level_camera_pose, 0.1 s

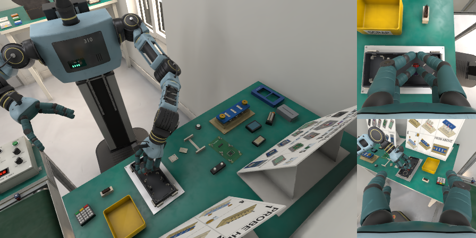R -412 481 428, 79 51 -34, -45 11 -88, 112, tips 19 -66 131, 19 66 131, -19 66 131, -19 -66 131. L -169 688 400, -45 83 -33, -59 0 81, 1, tips 19 8 131, 19 -9 131, -19 -9 131, -19 7 132. Base. Camera 741, -4 73 68, 100 6 0
R397620357579551466455511412112t500500500i500500500m500500500r500500500 L458672350455583467441500581001t500500500i500500500m500500500r500500500 B500500500

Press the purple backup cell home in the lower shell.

R397620357579551466455510412112 L458672350455583467441500581000t500496499i500505499m500505499r500495499
